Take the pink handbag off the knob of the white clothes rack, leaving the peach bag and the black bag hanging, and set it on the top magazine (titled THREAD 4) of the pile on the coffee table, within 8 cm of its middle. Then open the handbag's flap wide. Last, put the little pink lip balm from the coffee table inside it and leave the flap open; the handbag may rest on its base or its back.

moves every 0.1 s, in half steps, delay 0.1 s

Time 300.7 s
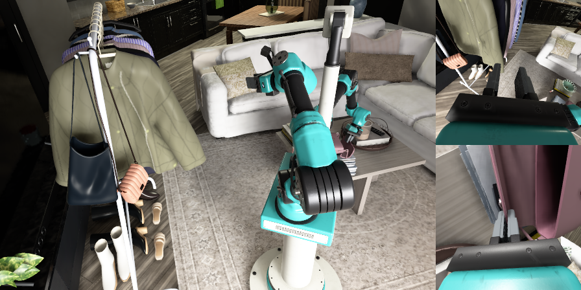C534 R696798674459589480409459503004 L523605501435526572574500567029

R498502501500500500540
R500502500501500502540
hold
hold
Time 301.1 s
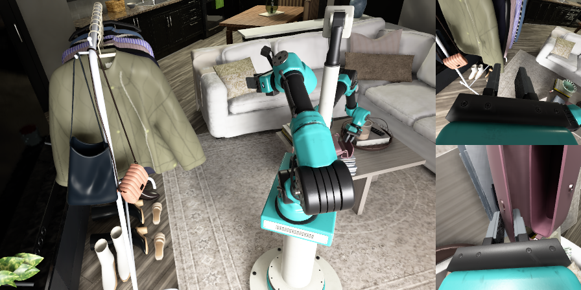C534 R696799674459589480409459503024 L523605501435526572574500567029

R500500500
hold
R507484502
R517462507
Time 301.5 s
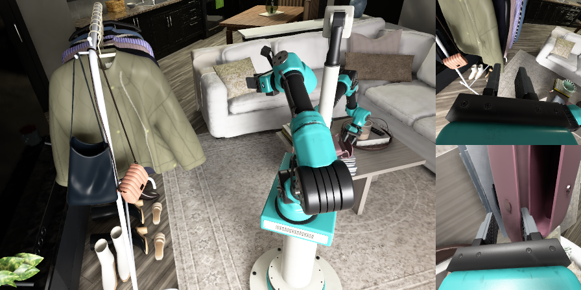C534 R696799674459589480409458503045 L523605501435526572574500567029

R520444510
R516434510
R503432508504502501500
R488432508509506501500
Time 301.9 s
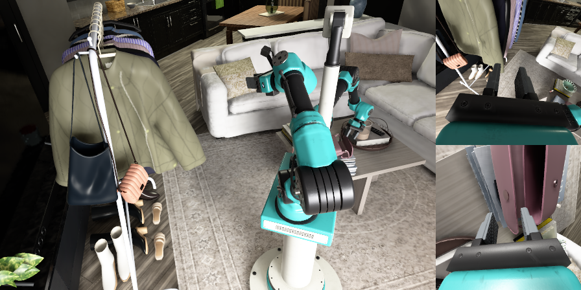C534 R700788675459589480409458502045 L523605501435526572574500567029

R471448514518512503500
R457472523526518502500
R449486525528520501500
R446488528527522499500
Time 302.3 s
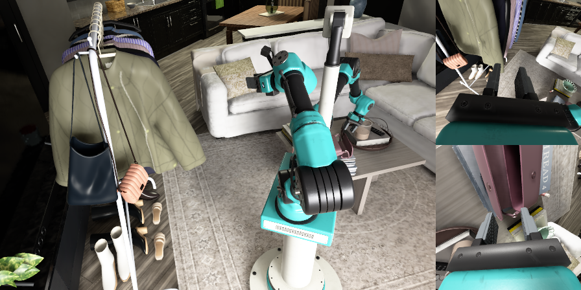C534 R694777678457590495410457505045 L523605501435526572574500567029

R444490529527524498500
R442492528526526496500
R438494529523528492500
R436496530518530492500
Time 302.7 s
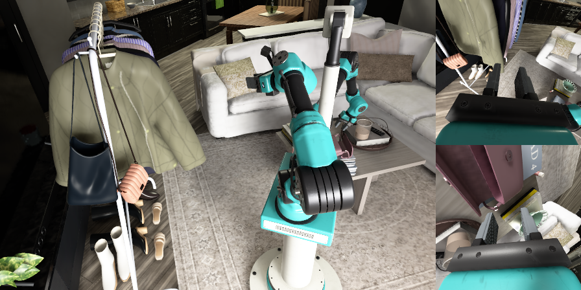C534 R682775685461589521410457512045 L523605501435526572574500567029

R433500533515530489500
R428504532512530485500
R426508531505530484500
R420512531499532484500
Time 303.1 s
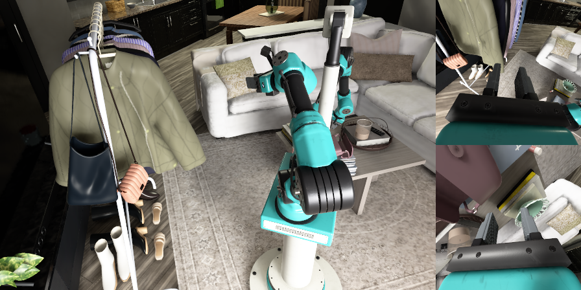C534 R667775692476589539411464528045 L523605501435526572574500567029

R416518532492530484500
R411524531489528485500
R428524526490520489500
R456516514493512492500
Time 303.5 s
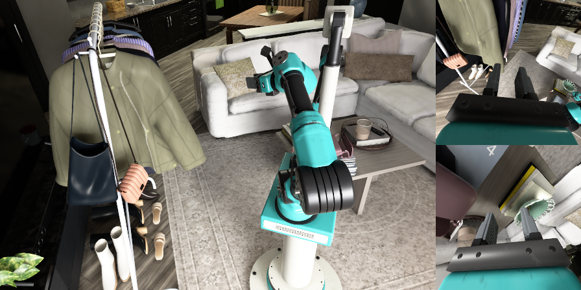C534 R649779698496592538416477549045 L523605501435526572574500567029

R476510510496508495500
R478508509497506497500
R477510506495504497500
R477510506497504497500
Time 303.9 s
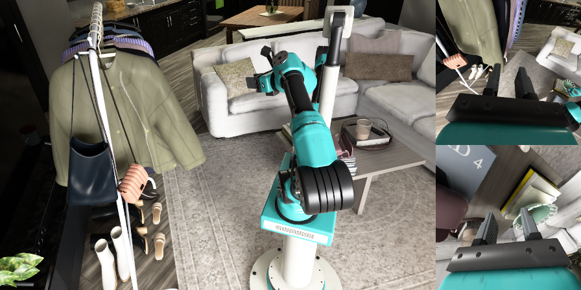C534 R642782701504594534419483556045 L523605501435526572574500567029

R480510511499506496500
R478508511499506496500
R463520514497510491500
R436534523495518485500
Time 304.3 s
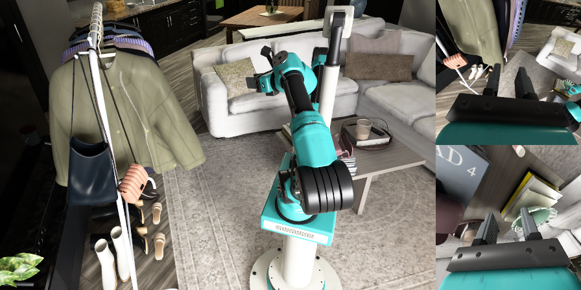C534 R637784703507595531421486559045 L523605501435526572574500567029

R423552528494522483500
R432564525492522484500
R455574517494514489500
R481580506499506496500
